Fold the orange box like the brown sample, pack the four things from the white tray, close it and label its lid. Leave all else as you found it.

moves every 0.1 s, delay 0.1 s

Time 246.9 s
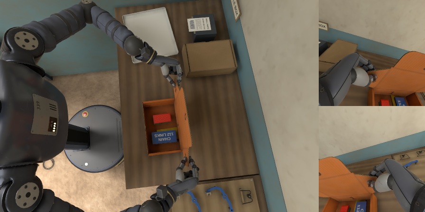C576 R526679242516557581598500481000t514540624i522552625m505554625r490543556l478541551e435698177 L517679318536558427410501456000t515461624i524449624m505448626r490457556l478458551e422674398

R495501505500516500500 L496500500500484500500
R495501506500516500500 L495500499500484500500
R494501508500516500500t504524489i499488495m500485492 L495500498500484500500i497511495m500516490
R494501510500516501500 L496500497500484501500
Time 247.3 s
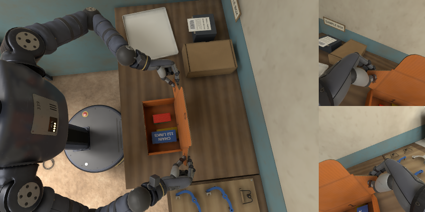C576 R525679243534557575591500459000t513541623i522552625m504555625r490543556l478541551e433703183 L516679318552557437423501437000t514460624i524449624m505447626r490457556l478458551e425680393

R494501512500515501500 L497501495500485501500
R495502513500515500500m502483491 L497501494500485500500
R495503514500515500500 L496501493499485500500t505476489i495512495m499519489e516511476
R494503516500515501500i496487494 L496502492499485500500e516509475
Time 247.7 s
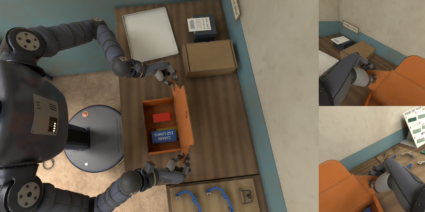C576 R523679245551557564579500438000t513541623i524552625m503555625r490543556l478541551e433708193 L514679319565558451440501420000t514459623i525449625m506446626r490457556l478458551e430686385

R494504519501514501500 L497503491500486500500e516509474
R494505520501513500500i495485493m498486492 L498505490500487500500
R494506520500512501500e506504524 L498506490500488501500
R494508519499509501500m497489494e507500514 L496508488500491501500
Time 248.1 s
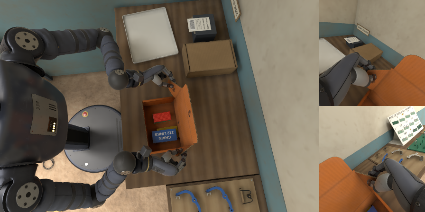C576 R521679250564556552563500422000t516541623i524554626m508552624r490543556l478541551e434711206 L513679317575556466459501409000t514459623i523448625m506447626r490457556l478458551e436689375

R493509517500506501500e503500507 L496510486500494501500
R492511516500503502500 L495511485500496502500
R491511515500502502500 L496512485500497502500
R491514513t501525488i497483493m500487494 L497515489i497514493m499515491
